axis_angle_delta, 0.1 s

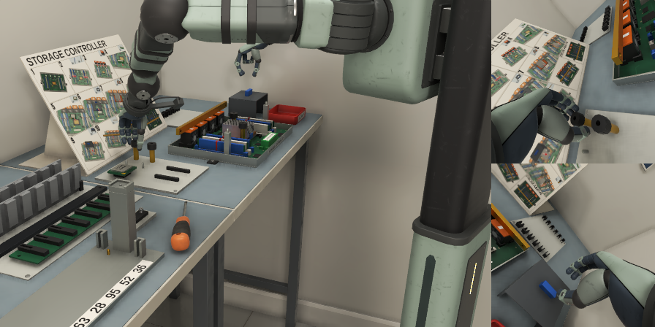R 673 -247 137, 1 -1 -100, 94 35 1, 28, tips 13 19 104, 20 60 106, 5 59 105, -8 34 55. L 599 258 43, 5 -1 -100, -94 34 -5, 31, tips 13 -18 105, 17 -61 106, 3 -61 106, -11 -61 102. Base. Camera -434 1052 481, 61 -71 -36, -75 -66 2

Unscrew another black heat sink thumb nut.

right position: 0.0 0.0 0.0; gripper: 2.9; thumb: 0.0 0.0 0.0; index: 0.0 0.0 0.0; middle: 0.0 0.0 0.0; ring: 0.0 0.0 0.0
left position: 0.0 0.0 1.3; gripper: 3.0; thumb: 0.0 0.0 0.0; index: 0.0 0.0 0.0; middle: 0.0 0.0 0.0
base: 0.0 0.0 0.0
